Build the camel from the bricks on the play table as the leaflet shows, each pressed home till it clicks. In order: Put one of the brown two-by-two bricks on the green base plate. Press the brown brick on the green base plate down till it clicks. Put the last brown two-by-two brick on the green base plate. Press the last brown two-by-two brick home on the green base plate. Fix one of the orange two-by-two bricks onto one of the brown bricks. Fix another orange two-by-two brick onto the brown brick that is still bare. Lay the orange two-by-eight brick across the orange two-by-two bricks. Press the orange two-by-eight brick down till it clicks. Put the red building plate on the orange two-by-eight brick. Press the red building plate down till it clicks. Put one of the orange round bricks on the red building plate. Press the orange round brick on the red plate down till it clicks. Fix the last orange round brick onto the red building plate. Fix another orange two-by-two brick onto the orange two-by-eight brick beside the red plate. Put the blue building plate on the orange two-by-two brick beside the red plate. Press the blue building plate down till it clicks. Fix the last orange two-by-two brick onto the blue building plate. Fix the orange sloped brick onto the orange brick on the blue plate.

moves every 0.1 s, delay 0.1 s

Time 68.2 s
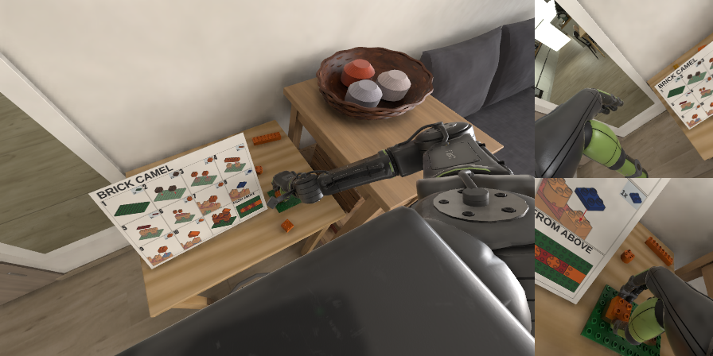C557 R510673341499600501455499589026t514526624i523566625m506567625r490542556l478541551e587585320 L396554251500600500544500410096t515512623i521394624m504394625r487393622l472396602e393531158 E474558

R501510500t504525493i499488497r500501499
R501510499t503525493
hold
hold
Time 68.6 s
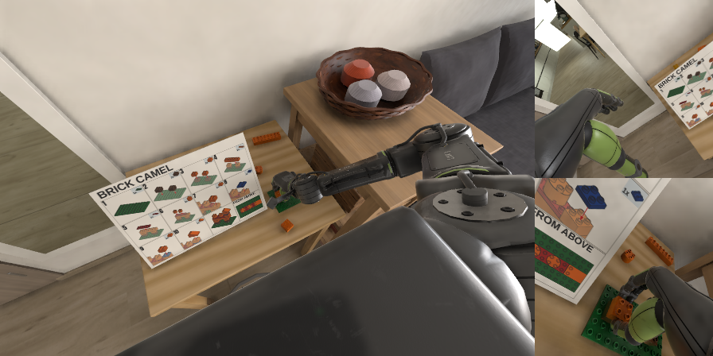C557 R510673341499600501455499589026t514525624i523566625m506566624r490543556l478541551e587585320 L396554251500600500544500410096t515512623i521394624m504394625r487393622l472396602e393531159 E474558

R502503499t501513497i500494499m500495499
R502498499t500501500i500501500m500500501
Rt500498500i500502500m500502500
R501498500t500496500i499504500m500504500
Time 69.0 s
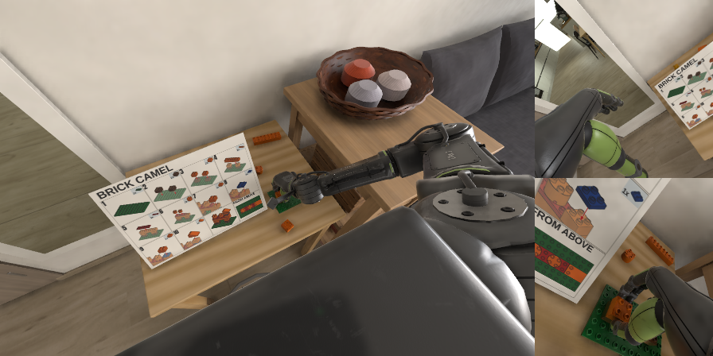C558 R511673340499600500455500589029t514523625i523568625m506568625r490543556l478541551e587585319 L396554250500600500544500410096t515512623i521394624m504394625r487393622l472396602e393531158 E474558

R500490500t500491500i500511500m500510500r500499502l500499501e501493503
R500481500t500489500i500511500m500512500r500498506l501497503e504489503
R501473496500498500500t501493500m500508500r500498506l501498505e509485501
R503468489500496500500r500499503e513483498
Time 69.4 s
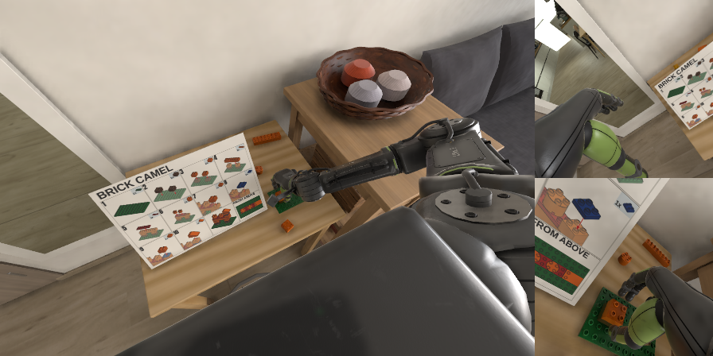C558 R511666339499600500454499589051t514513624i523579625m506580625r490541561l479539554e589580320 L396554250500600500544500410096t515512623i521394624m504394625r487393622l472396602e393531158 E474558

R506469476500494500500r500500504l500500502e516484494
R507476464500491500500r500500504l500500504e517487492
R508489457499488500500
R508504457499487500500r500500502l501500502
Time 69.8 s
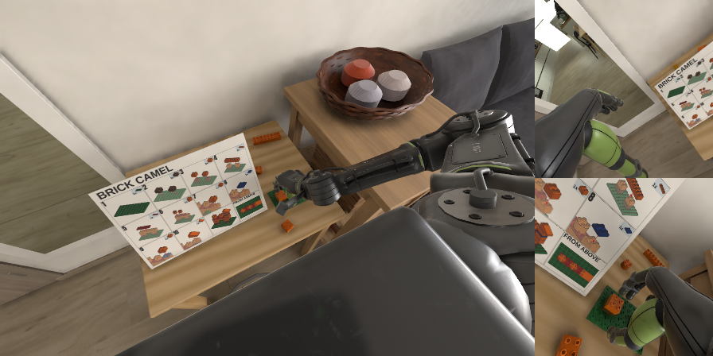C558 R513656325499600500443500582052t515513624i523580625m506580625r490540565l478539559e596575317 L396554251500600500544500410096t515512623i521394624m504394625r487393622l472396602e393531158 E474558

R507519464499490500500l501500501
R505529475500493500500
R502528486500496500500
R501523494499498500500
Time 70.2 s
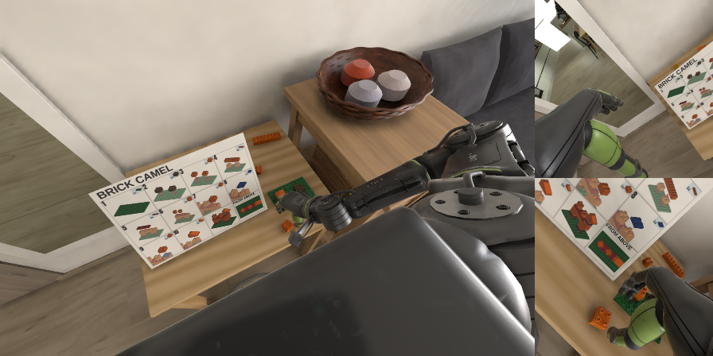C558 R516666314500600500434500575052t515513624i523580625m506580625r490540566l479539559e596581314 L396554251500600500544500410096t515512623i521394624m504394625r487393622l472396602e393531158 E474558

R500512498
R500503500500500500500
hold
hold
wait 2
